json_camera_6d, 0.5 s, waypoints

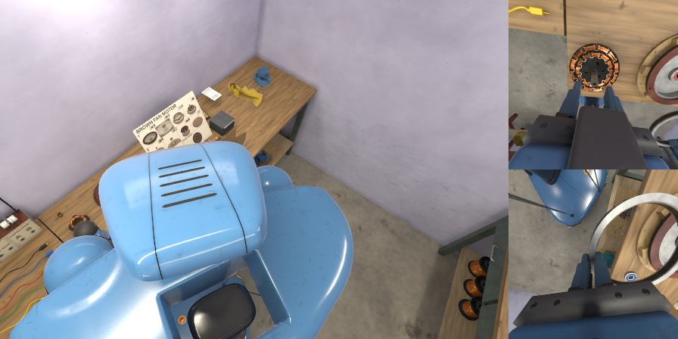R -259 276 1314, -11 56 82, -96 -26 4, 11. L -619 343 1169, -11 56 82, 62 -60 49, 45. Base. Camera 1380, 11 -55 -83
{"right": {"position": [-0.259, 0.276, 1.314], "rotation": [-0.238, 0.790, -0.565, -0.965, -0.260, 0.043], "gripper": 0.011}, "left": {"position": [-0.619, 0.343, 1.169], "rotation": [-0.772, -0.571, 0.278, 0.625, -0.605, 0.494], "gripper": 0.045}, "base": [0.000, 0.000, 0.000]}

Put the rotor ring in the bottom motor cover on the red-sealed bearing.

{"right": {"position": [-0.381, 0.224, 1.346], "rotation": [-0.165, 0.809, -0.565, -0.978, -0.207, -0.010], "gripper": 0.000}, "left": {"position": [-0.617, 0.343, 1.168], "rotation": [-0.771, -0.573, 0.277, 0.626, -0.606, 0.490], "gripper": 0.045}, "base": [0.000, 0.000, 0.000]}
